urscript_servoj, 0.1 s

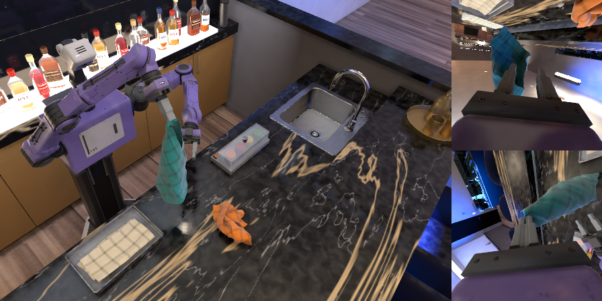R joints 148 -11 84 42 58 123 100, 504 65 547, 71 -11 -70, -70 0 -71, 2. L joints 71 94 112 137 112 19 148, 473 174 241, 62 -75 -25, 77 63 3, 43. Torso joints 803. Base. Camera 1121 -455 1261, -40 55 -73, 75 65 8
servoj([2.5813, -0.2004, 1.4706, 0.7261, 1.0072, 2.1435, 1.7492]) # right
rq_move(248) # right
servoj([1.2366, 1.6409, 1.9471, 2.3941, 1.9564, 0.3305, 2.5880]) # left
rq_move(139) # left
set_torso([0.803])
set_base([0.000, 0.000, 0.0000])

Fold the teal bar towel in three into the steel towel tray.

servoj([2.5801, -0.2003, 1.4705, 0.7250, 1.0070, 2.1427, 1.7497]) # right
rq_move(253) # right
servoj([1.2213, 1.5360, 1.9552, 2.3651, 1.6500, 0.3285, 2.8749]) # left
rq_move(147) # left
set_base([0.000, 0.000, -0.0002])
